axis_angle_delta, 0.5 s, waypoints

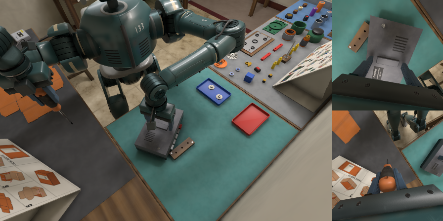R 292 -295 249, -2 1 -100, 12 99 0, 32. L 414 8 77, 0 0 -100, -70 -71 0, 78. Base. Camera 756 -77 676, -53 18 -83, 39 92 -5

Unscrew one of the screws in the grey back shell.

right position: 0.0 0.0 0.0; rotation: -0.74 -0.67 -0.05 0.6; gripper: 0.1
left position: 0.0 0.0 -0.7; gripper: 3.8
base: 0.0 0.0 0.0
